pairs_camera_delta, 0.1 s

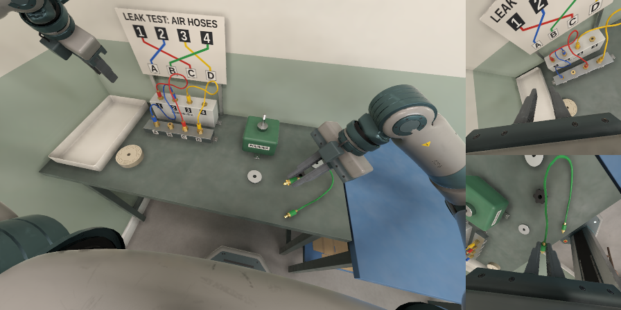R 172 66 490, -43 54 72, 35 84 -42, 14. L -367 -236 511, -14 10 98, 85 53 7, 34. Camera 1402, 0 -58 -82

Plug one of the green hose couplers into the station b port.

R: position x=-3 y=-29 z=-75 rotation rx=+4.4 ry=+2.1 rz=-4.0 grip=-14 | L: position x=+0 y=+0 z=+0
